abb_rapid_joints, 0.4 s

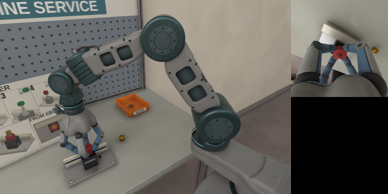R joints -9 -43 26 93 0 61 158, 481 350 85, 0 0 -100, -28 -96 0, 34, tips 0 -26 155, 27 0 157, 0 27 157, -26 0 156. Torso joints 582. Base. Camera -12 397 515, 75 -46 -47, -54 -84 -4
MoveAbsJ [-8.8,-42.8,25.8,93.1,0.1,61.3,157.9], vmax, fine, tool0;
g_MoveTo 34.1;
Set_thumb [0.0,-26.2,155.4];
Set_index [27.4,0.0,157.1];
Set_middle [0.0,26.9,156.6];
Set_ring [-25.7,0.0,156.2];
Set_torso [581.8];
Set_base [0.0,0.0,0.0];

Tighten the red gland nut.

MoveAbsJ [-7.6,-44.4,26.2,92.2,-0.1,61.6,141.4], vmax, fine, tool0;
g_MoveTo 44.7;
Set_thumb [0.0,-33.5,155.7];
Set_index [34.9,0.0,157.0];
Set_middle [0.0,34.2,156.6];
Set_ring [-33.2,0.0,156.6];
Set_base [-0.1,0.0,0.0];
